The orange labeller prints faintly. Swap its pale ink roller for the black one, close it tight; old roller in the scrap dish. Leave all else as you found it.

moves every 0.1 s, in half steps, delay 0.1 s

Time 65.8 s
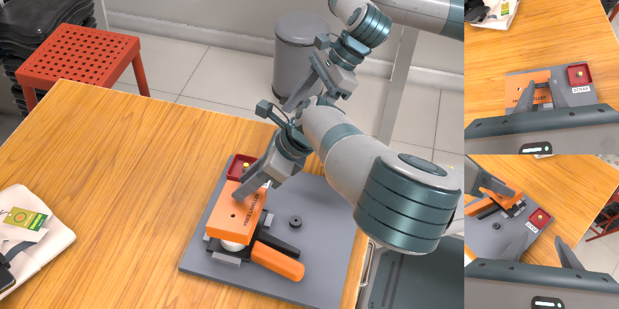C547 R530716483447583486475500597070e573688572 L500725439448584514532504595035e549631354

R516492527 L502502501
R508494512500502500500
hold
hold
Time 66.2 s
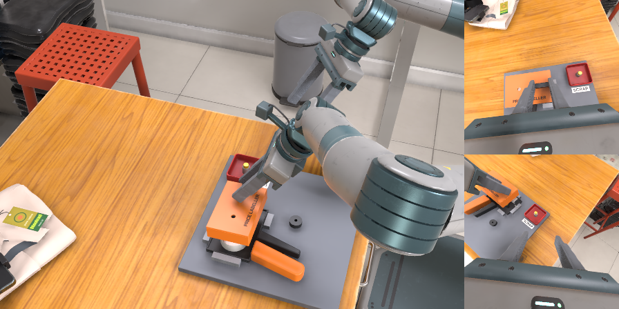C547 R532716486447584487476500597070e575686575 L500726439448584514532504595035e549632354

R502498501
hold
L502506501
L502518501
L502530501
L502538501
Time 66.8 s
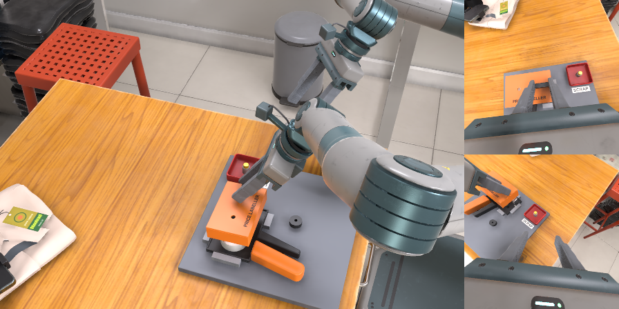C547 R532716487447584487477500597070e575686575 L500727439448584514532504595035e548632354

L504536501
L504532501
L504524501
L502518499
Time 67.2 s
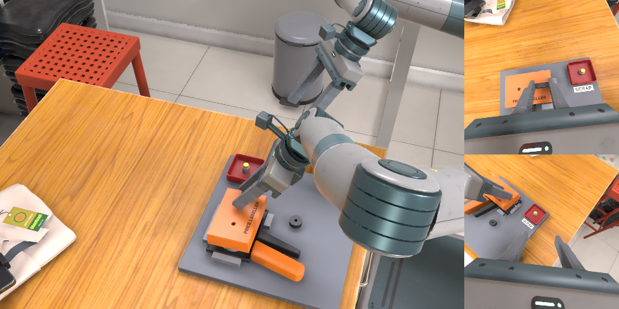C547 R532716487447584487477500597070e575686575 L500733439448584514532504595035e545635355

L502512501
L501508502
L501504504
L499500504
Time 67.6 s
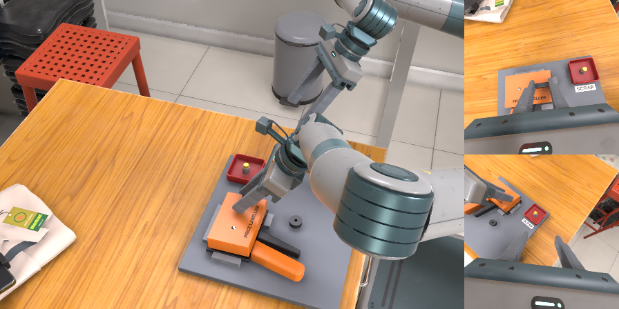C547 R532716487447584487477500597070e575686575 L500736439448584514532504595035e544637356

L501500504502500501500
L501500504503500503500
L502500501506500505500
L502502499506500505500
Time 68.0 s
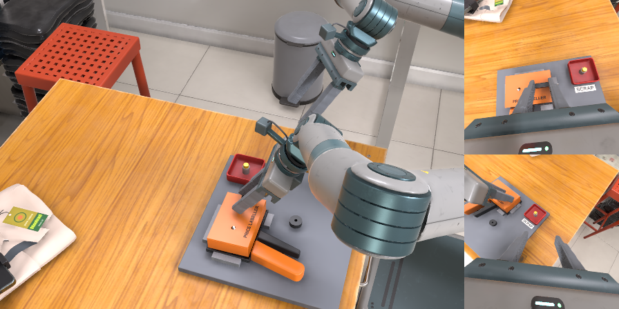C547 R532716487447584487477500597070e575686575 L500736439448584515532503595035e543637356

L504502499506500505500
L506504498506500505500
L505506496
L505506496
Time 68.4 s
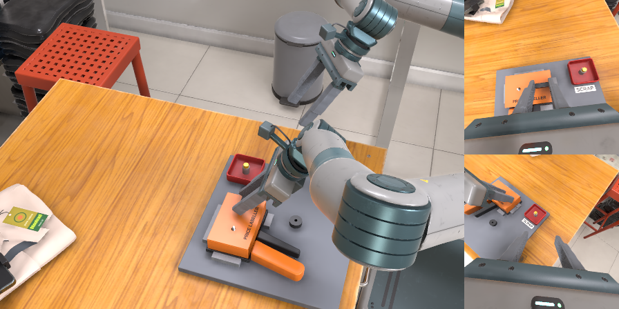C547 R532716487447584487477500597070e575686575 L500737439446582517532501595035e543640353

L504504499
hold
L502500501
hold
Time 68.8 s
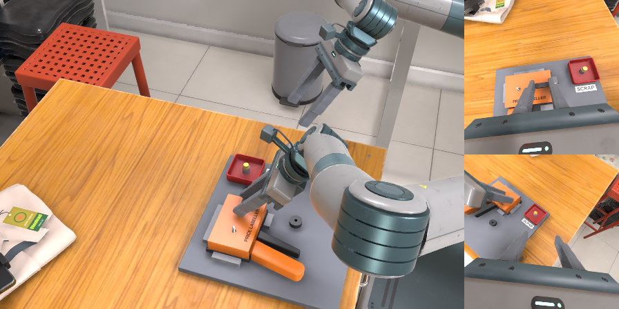C547 R532716487447584487477500597070e575686575 L500738439445582518532500595035e543641352

hold
L502500499500500500519
hold
hold
hold
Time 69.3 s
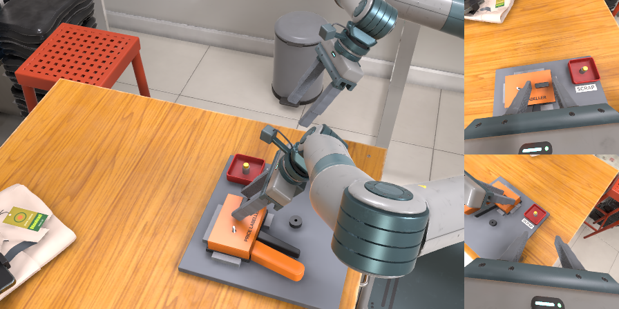C547 R532716487447584487477500597070e575686575 L500738438445582518532500595054e543641352

L504490501
L508474500
L518458497499496498500
L529444494500490492500
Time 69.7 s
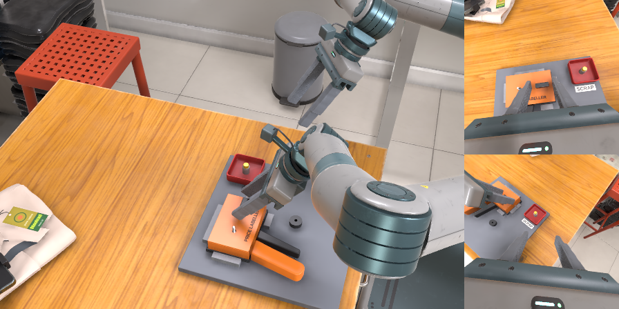C547 R532716487447584487477500597070e575686575 L500736438445582518531500595054e544641352

L540446493502480485497
L545462491502472479500
L548482492502464472500
L548498492502462470500
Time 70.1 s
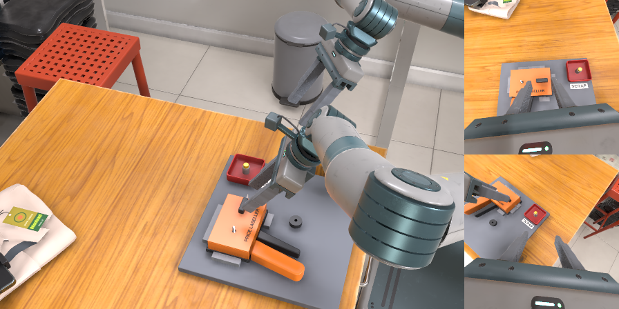C547 R532716487447584487477500597070e575686575 L507729437452587512519497598051e548633353

L548504492504460470500
L550508492504460470500
L550510494503458468497
L550510494503458468500
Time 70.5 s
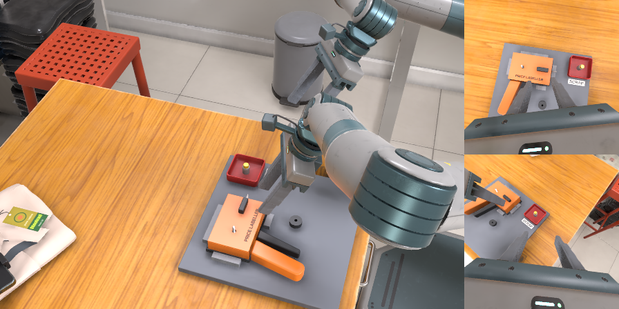C547 R532716487447584487477500597070e575686575 L514730435464593505497494600048e548630356

L549508496503458468500
L551508496503458468500
L551508496503460468497
L551508496503460468500
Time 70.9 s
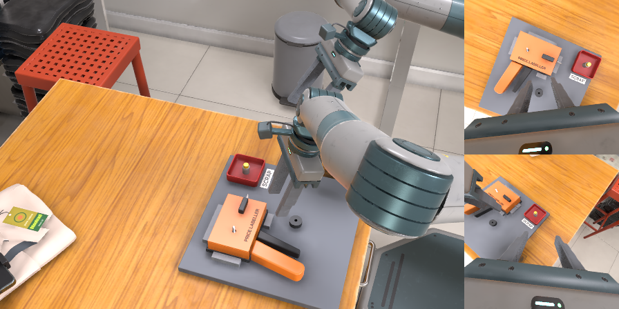C547 R532716487447584487477500597070e575686575 L520732434478598500476494597045e548629358

L549512496504460470500
L547520497504460470500
L541530498503468476500
L527540498
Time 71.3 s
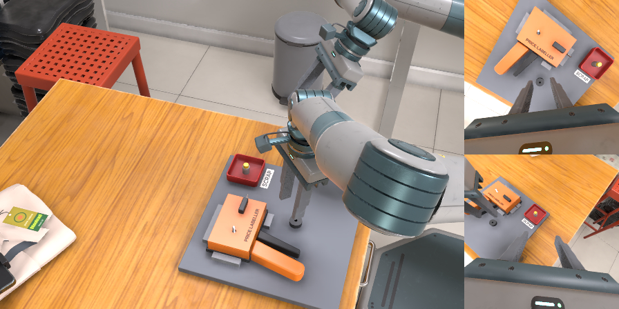C547 R532716487447584487477500597070e575686575 L528735433496600500454499589045e546630359

L515538500502490491500
hold
L504512501499498498500
hold
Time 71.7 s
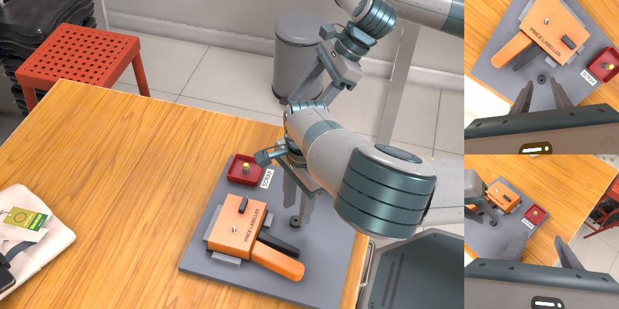C547 R532716487447584487477500597070e575686575 L529740433500600500450500586045e544632360

hold
hold
L502512499
L502528499e483518507
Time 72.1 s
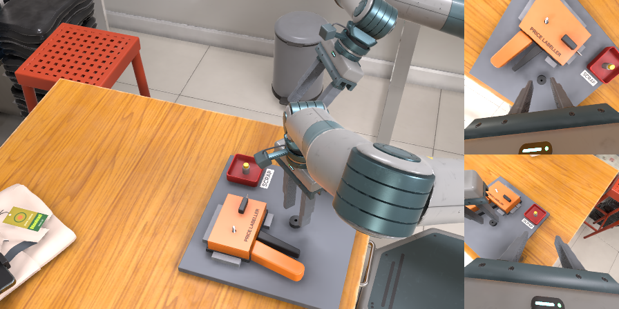C547 R532716487447584487477500597070e575686575 L529740433500600500450500586045e544632360

L502540499e478524509
L502542499
L502532499
hold
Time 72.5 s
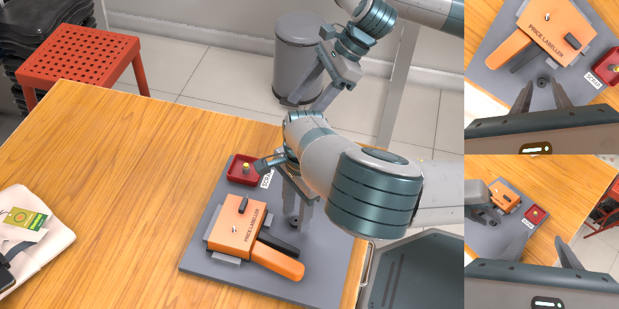C547 R532716487447584487477500597070e575686575 L529747433500600500450500586045e541636361

L502506501
hold
hold
L502498501501500502471
hold
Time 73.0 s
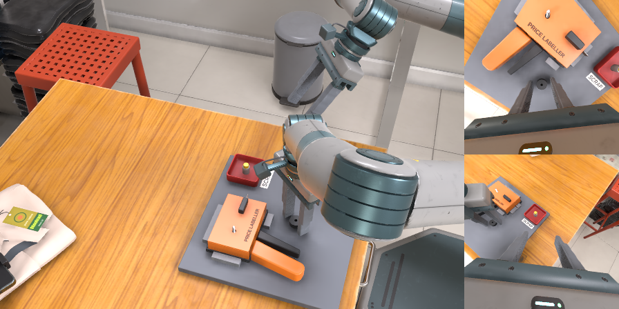C547 R532716487447584487477500597070e575686575 L529748433500600500450500586045e541636361

hold
L502498499500500500500
L502496499
L502482499500494500500
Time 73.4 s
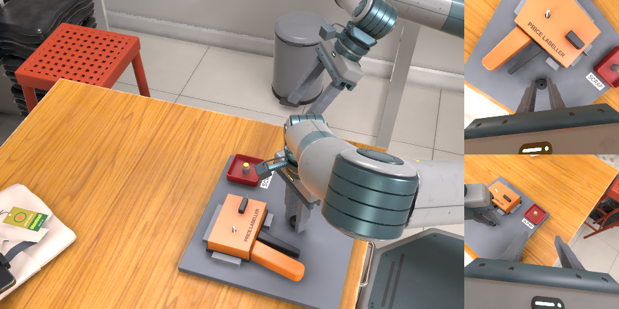C547 R532716487447584487477500597070e575686575 L529748433500600500450500586027e541636361

L502464501500486500500
L502434501500474500500
L501412502500464500500
L493404498500456500500
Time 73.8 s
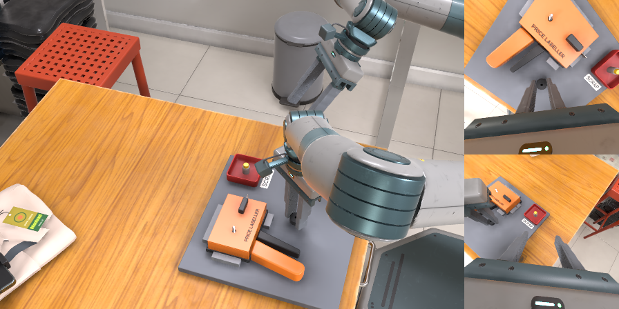C547 R532716487447584487477500597070e575686575 L529742433500600500443500582027e544632360

L482408495500452500500e536466487
L466424489500450500500e528476490
L454438484500450500500e519486492
L440454480500450500500e510492497
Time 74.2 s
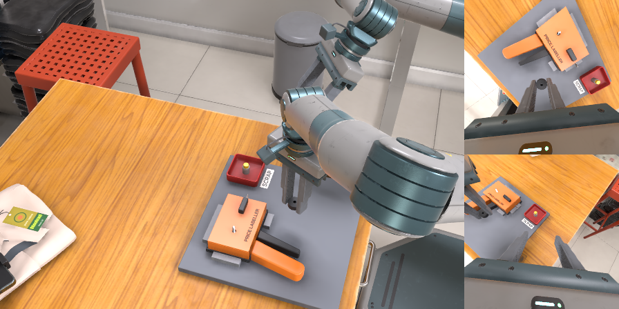C547 R532716487447584487477500597070e575686575 L527730432500600500426499568027e549628358

L431466477498450501500e502496501
L424474476498450501500
L422476475498450501500
L422478475500450500500
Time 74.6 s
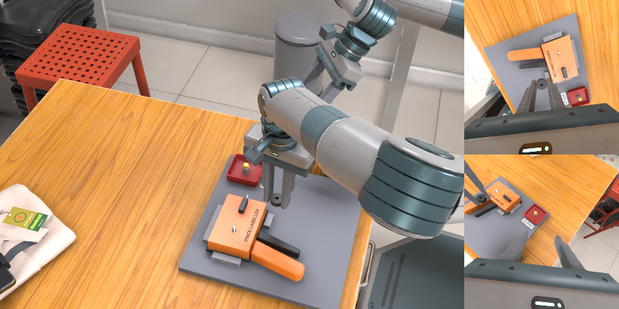C547 R532716487447584487477500597070e575686575 L517724429500600500411500546027e551627357

L421478473501450502500
L421480473501450502500
L426486474499452502500
L444502481498464501500
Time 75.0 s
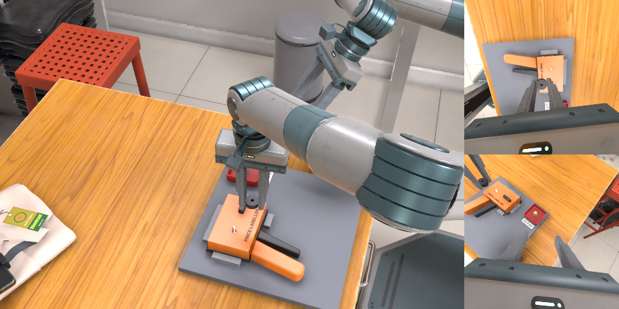C547 R532716487447584487477500597070e575686575 L503720425500600501401500517027e550626359

L466516489
L486518496
L496512499501496502500
hold
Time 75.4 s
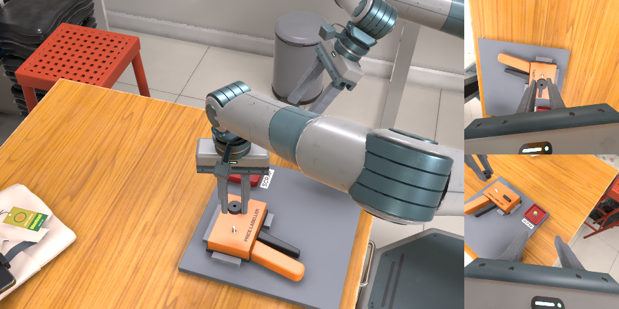C547 R532716487447584487477500597070e575686575 L497722423501600500400501505027e548627361

L502500501
hold
hold
L502510501e490512501
L502524501
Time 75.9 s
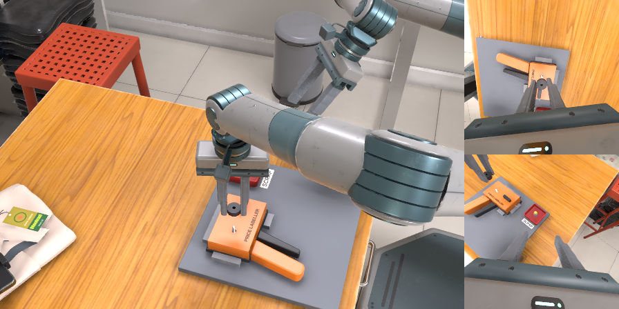C547 R532716487447584487477500597070e575686575 L497723423500600500400500504027e548627361

L501542502
L501552502
L502552499
L502546501
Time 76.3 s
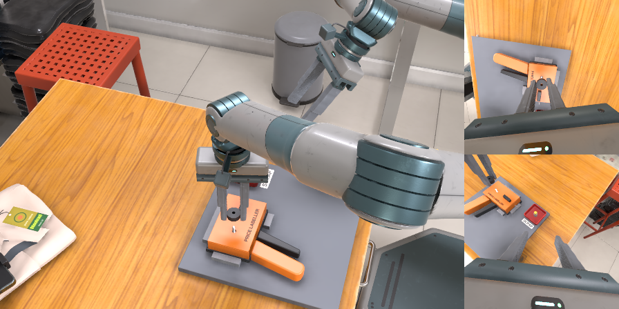C547 R532716487447584487477500597070e575686575 L496729423500600500400500504027e545630361

L502536499
L502528501
L502522499
L502518501
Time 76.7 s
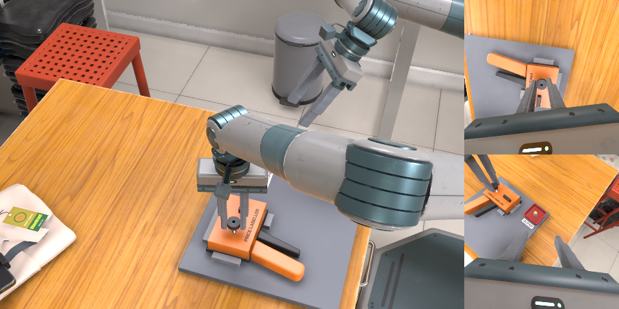C547 R532716487447584487477500597070e575686575 L496735423500600500400500504027e544631362

L502512501
hold
hold
hold
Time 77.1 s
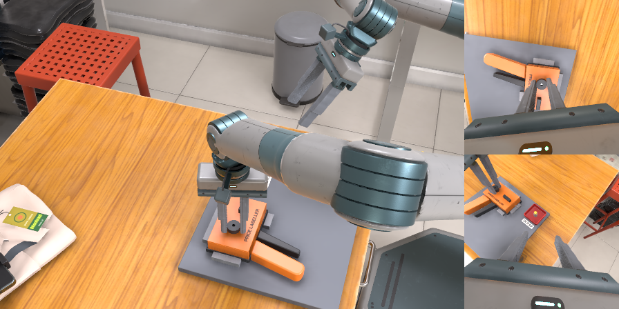C547 R532716487447584487477500597070e575686575 L496738423500600500400500504027e543632362

L502500501500546500500e490522488
L502500501500594500500
L502500501500632500500
L502500501500650500500e486548473
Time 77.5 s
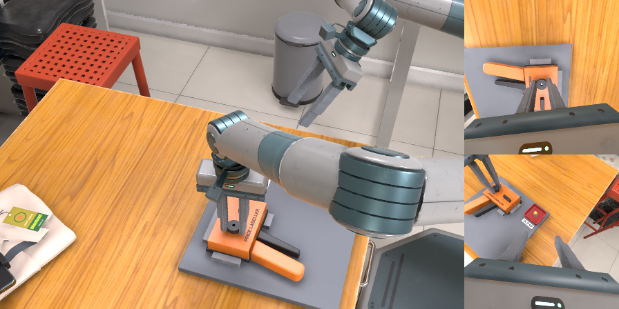C547 R532716486447584487477500597070e575686575 L496738423500600500408500539027e542635360

L502500501500656500500
L502500501500658500500
L504500501500658500500e488544479
L504500499500658500500
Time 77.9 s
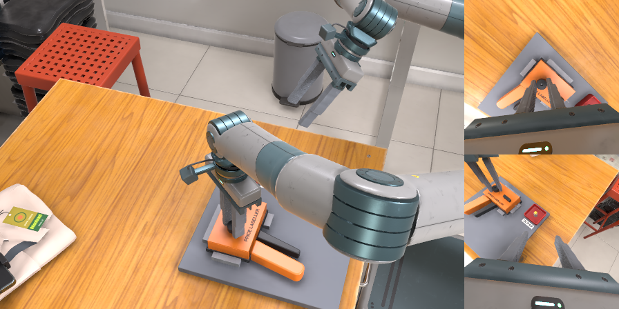C547 R532716486447584487477500597070e575686575 L496738423500600500456500590027e541640357

L504500499500658500500
L504500499500658500500e490536486
L504500499500658500500
L502500499500658500500
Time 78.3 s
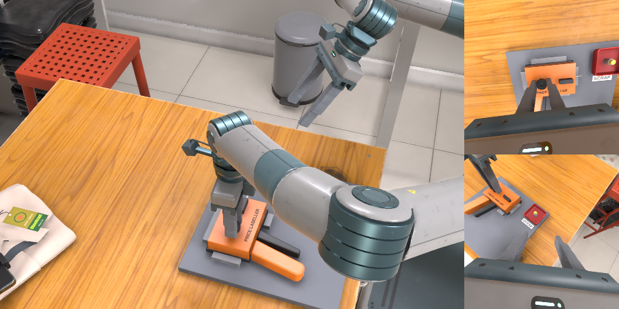C547 R532716487447584487477500597070e575686575 L496738423500600500537500593027e540645354

L502500499500658500500e491532490
L502500499500658500500
L502500499500658500500
L502500499500658500500e491530492
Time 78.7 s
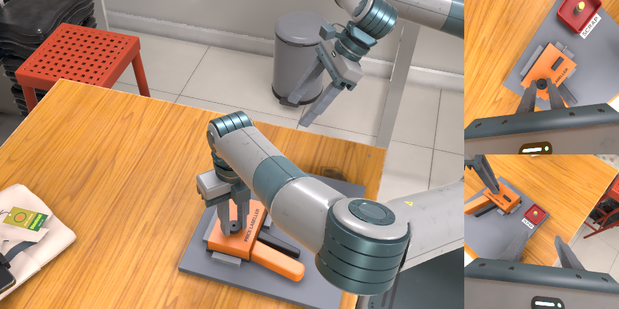C547 R532716487447584487477500597070e575686575 L496738423500600500594500535027e539650352

L502500499500658500500
L502500499500658500500
L502500499500658500500e493524496
L502500499500658500500
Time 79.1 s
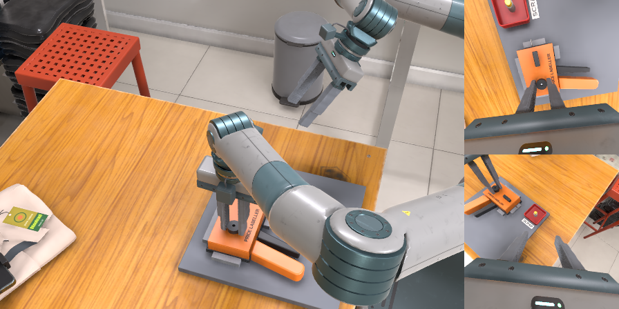C547 R532716487447584487477500597070e575686575 L496738423500600500583500445027e538654350

L502500499500658500500e493526496
L502500499500658500500
L502500499500658500500
L502500499500658500500e494518500
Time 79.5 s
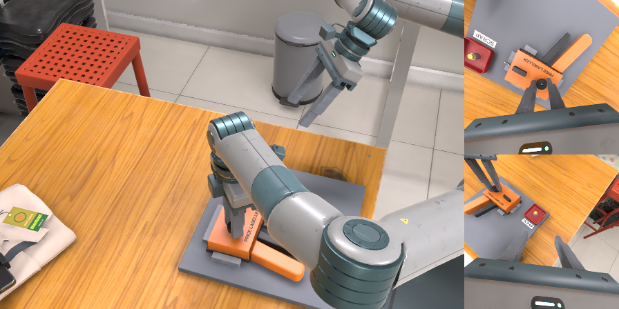C547 R532716487447584487477500597070e575686575 L496738423500600500515500401027e537657349

L502500499500658500500
L502500499500650500500e493522498
L502500499500610500500
L502500501500566500500
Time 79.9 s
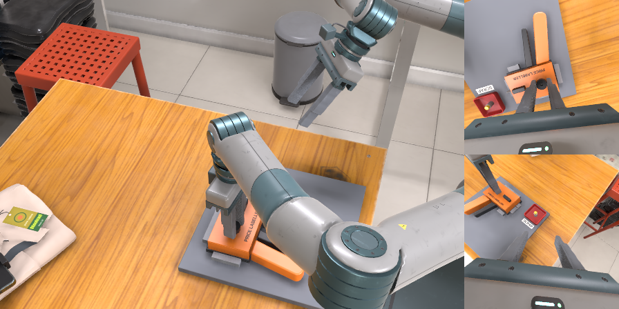C547 R532715487447584487477500597070e575686575 L496738423500600500441500420027e537660349

hold
hold
hold
hold
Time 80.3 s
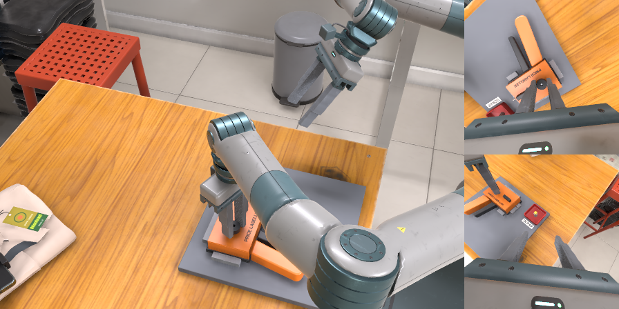C547 R532716487447584487477500597070e575686575 L496738423500600500431500428027e537660349

L502500501500498500510
L502500501500498500509
hold
hold
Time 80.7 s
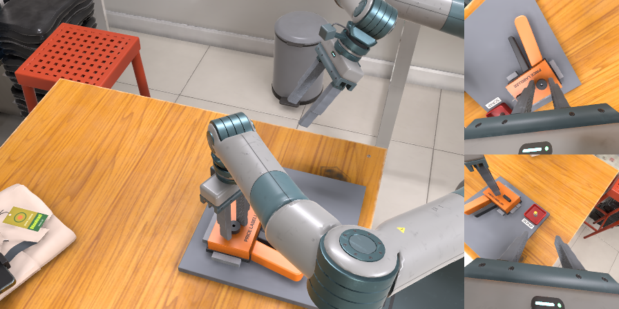C547 R532716487447584487477500597070e575686575 L496738423500600500431500428036e537660349

L502496501501492502500
L502496501501456502500
L502496499500412500500
L502496499500378500500
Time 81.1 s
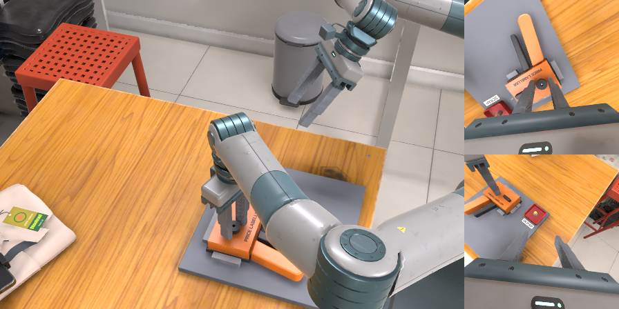C547 R532716487447584487477500597070e575686575 L496738423500600500439500421036e537660348

L501496502500360500500
L502498501500352500500
L502498501500350500500e501480510
L502498499500350500500
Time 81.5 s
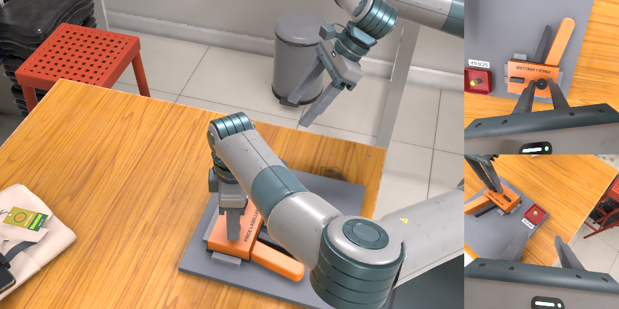C547 R532716487447584487477500597070e575686575 L496738423500600500507500400036e538656350

L502498501500350500500
L502496501500348500500e501482510
L502496501500348500500
L502496501501348502500
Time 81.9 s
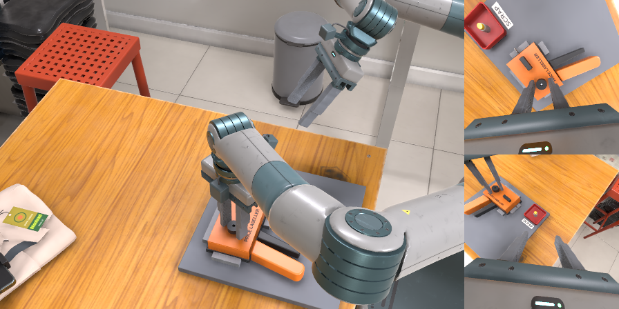C547 R532716487447584487477500597070e575686575 L496738423500600500576500436036e538653351

L502498501501350502500e501482510
L502498501500350500500
L502498501500350500500
L502498499500348500500e502478514
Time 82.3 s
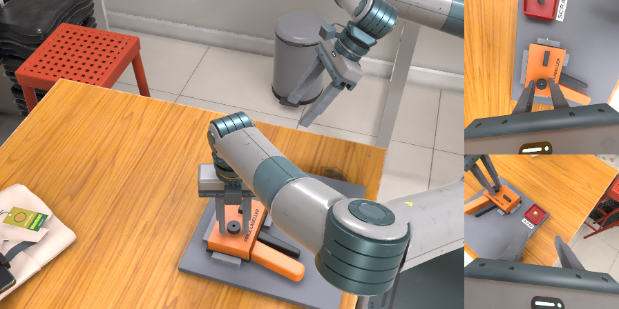C547 R532716487447584487477500597070e575686575 L496738423500600500598500520036e539649352

L502496499500348500500
L502496501501348502500
L502496501500350500500e503474516
L502498501500350500500
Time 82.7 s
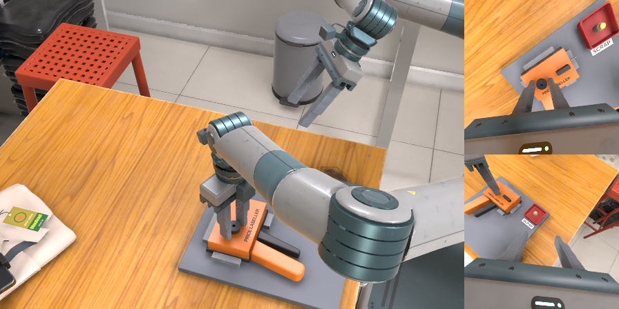C547 R532716487447584487477500597070e575686575 L496738423500600500562500579036e540646354

L502498499500350500500
L502498501500350500500e505468524
L502496499500348500500
L502496501500348500500e506466527
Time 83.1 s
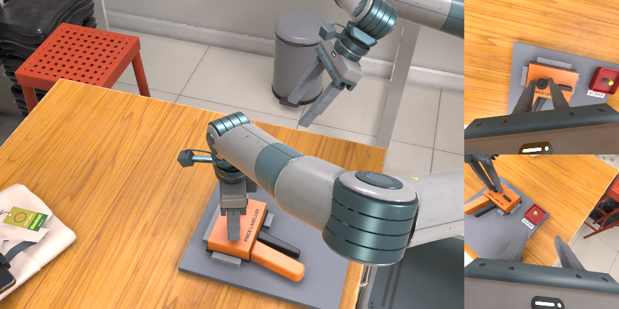C547 R532716487447584487477500597070e575686575 L496738423500600500477500597036e541639357

L502496499498348501500
L502498501498350501500e504462534
L502498501498350501500
L502498501500350500500
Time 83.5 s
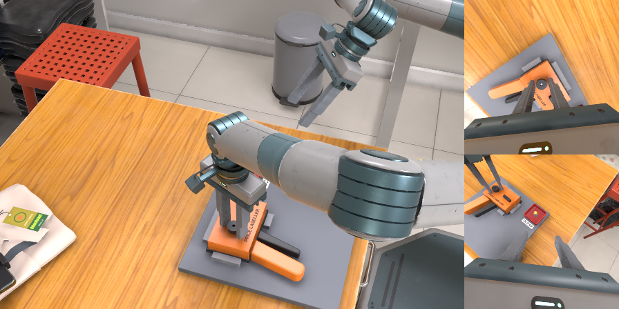C547 R532716487447584487477500597070e575686575 L496738423500600500414500551036e543633362

L502496499501356502500
L502496499501394502500e505470532
L502496499500436500500
L502498499500472500500
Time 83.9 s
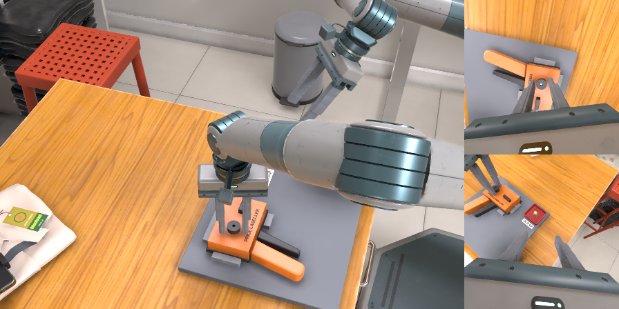C547 R532716487447584487477500597070e575686575 L496738423500600500400500491036e544627366

hold
L502498501
hold
hold
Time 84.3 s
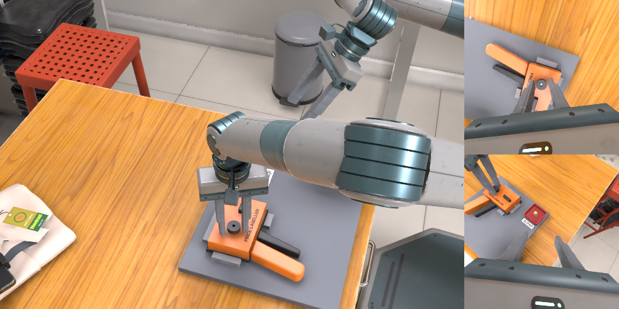C547 R532716486447584487477500597070e575686575 L496738423500600500401500486036e544627367

L502498501500500500480
hold
hold
hold
L502498501500508500500
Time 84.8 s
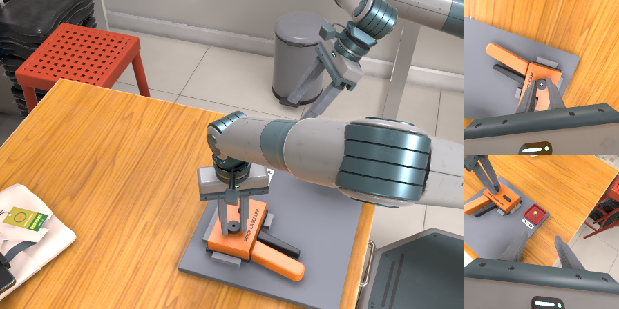C547 R532716487447584487477500597070e575686575 L496738423500600500401500486026e544627367

L502498501500544500500e489530478
L502498501500588500500e484554459
L502498501500622500500
L502498499500640500500e482560459
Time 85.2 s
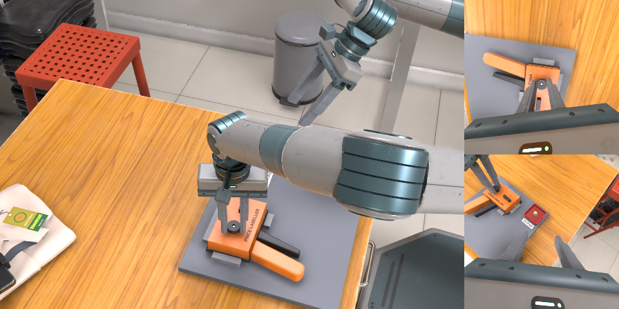C547 R532716487447584487477500597070e575686575 L496738423500600500401500512026e543630364

L502498499500646500500
L502498501500648500500
L502498501500646500500
L502498501500646500500
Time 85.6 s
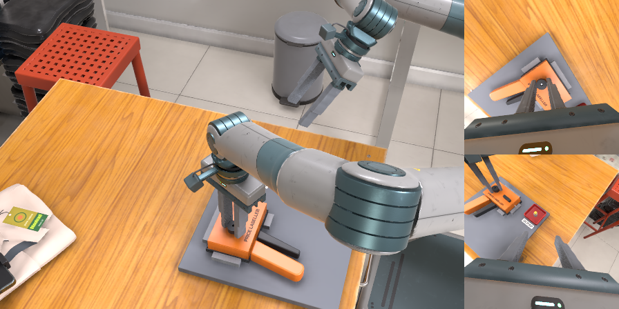C547 R532716487447584487477500597070e575686575 L496738423500600500437500578026e541638358

L502498501500646500500
L504498501500646500500
L504498501500648500500
L504498501500650500500e490532488
